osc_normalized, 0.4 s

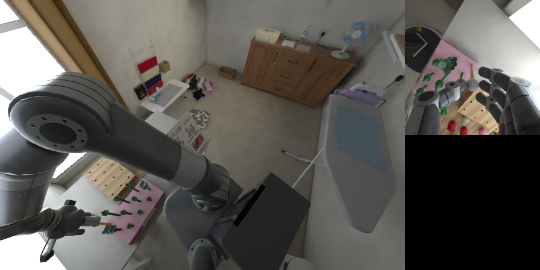R 345 436 1013, 2 2 -100, 67 74 3, 25, tips 0 -24 176, 30 20 177, 0 24 179, -30 19 177. Base. Camera -9 106 1695, 41 -40 -82, -70 -71 0

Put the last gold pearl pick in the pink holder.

[0.000, 0.000, 0.000, 0.000, 0.000, 0.000, 0.45, 0.000, -0.043, 0.000, 0.000, 0.054, 0.006, 0.000, 0.044, 0.000, 0.000, 0.062, 0.006, 0.000, 0.000, 0.000]
